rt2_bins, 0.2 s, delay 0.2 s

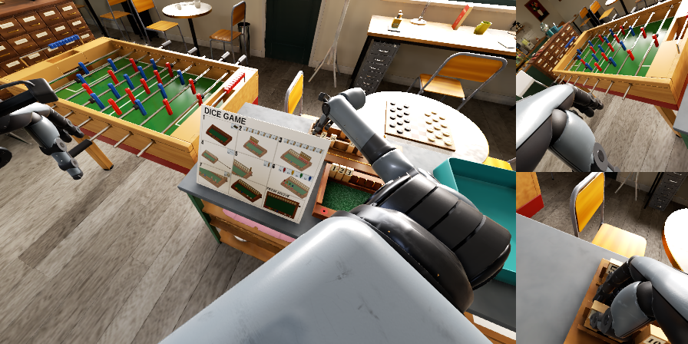R 494 -611 60, 14 41 -90, 50 -81 -30, 9, tips 17 34 123, 25 60 124, 6 59 125, -13 40 64. L 516 123 354, 0 0 -100, -100 0 0, 96, tips 17 13 122, 29 -106 123, 6 -107 125, -18 -107 121. Base. Head -34 54. Camera 111 -41 624, 49 -33 -81, -56 -83 0

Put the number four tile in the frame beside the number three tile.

0 130 122 150 128 128 128 255 128 128 128 128 127 128 128 128 128 128 128 127 128 128 128 128 128 128 0 128 128 128 128 128 128 128 128 128 128 128 128 128 128 128 128 128
